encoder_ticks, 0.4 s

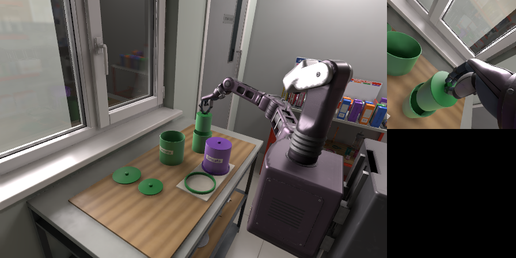R joints 100 72 -89 64 99 -60 -16, 551 -492 236, 8 1 -100, 99 10 8, 8, tips 12 29 104, 20 48 106, 5 51 105, -9 35 47, -18 35 43. Torso joints 665. Base. Camera 53 504 667, 44 -79 -43, -85 -52 9
3191,2864,1030,2771,3171,1360,1869,8,12,29,104,20,48,106,5,51,105,-9,35,47,-18,35,43,665,0,0,2048

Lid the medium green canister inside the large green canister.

3177,2877,1029,2793,3170,1377,1877,0,13,42,100,19,42,104,5,45,103,-9,36,47,-18,35,43,665,0,0,2048
